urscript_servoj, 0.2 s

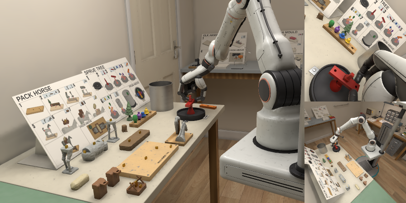R joints 42 30 100 42 44 -112, 602 -333 884, 4 -8 -100, 96 29 1, 8, tips 25 44 155, 25 84 156, 9 64 89, -15 61 79, -31 59 72. Torso joints 497. Base. Camera -245 974 1341, 62 -73 -27, -77 -63 -8
servoj([0.7353, 0.5202, 1.7374, 0.7254, 0.7668, -1.9510])
rq_move(239)
set_thumb([0.025, 0.044, 0.155])
set_index([0.025, 0.084, 0.156])
set_middle([0.009, 0.064, 0.089])
set_ring([-0.015, 0.061, 0.079])
set_little([-0.031, 0.059, 0.072])
set_torso([0.497])
set_base([0.000, 0.000, 0.0000])

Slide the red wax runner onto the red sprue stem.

servoj([0.7355, 0.5357, 1.7423, 0.7528, 0.7512, -1.9755])
rq_move(255)
set_thumb([0.026, 0.053, 0.152])
set_index([0.026, 0.076, 0.152])
set_ring([-0.015, 0.062, 0.079])
set_little([-0.030, 0.059, 0.072])
